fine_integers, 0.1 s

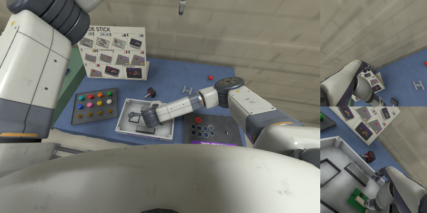R 418 5 81, 3 -11 -99, 99 -12 4, 64, tips 15 8 125, 24 87 126, 6 87 126, -10 40 66, -21 39 60. L 619 -94 542, 0 0 -100, -100 0 0, 96, tips 15 12 123, 21 -106 124, 4 -106 125, -13 -107 122, -28 -104 102. Base. Head -3 62. Camera 114 -4 728, 47 -2 -88, -5 -100 0
41808,453,8086,22726,20178,-831,6369,1520,816,12493,2385,8694,12567,638,8676,12568,-979,3994,6628,-2140,3874,5980,61937,-9423,54225,22229,-22198,-13,9600,1508,1197,12309,2108,-10567,12423,399,-10621,12529,-1252,-10688,12155,-2814,-10439,10221,0,0,0,-504,10805

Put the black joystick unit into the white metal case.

47017,1495,8760,19272,20970,-2116,7128,1526,364,12460,2376,9058,12531,632,9083,12537,-983,3985,6629,-2118,3872,5981,61989,-9350,54204,22226,-22191,-7,9600,1508,1197,12309,2108,-10567,12423,399,-10621,12529,-1253,-10689,12155,-2814,-10439,10221,-5,-3,0,-507,10804
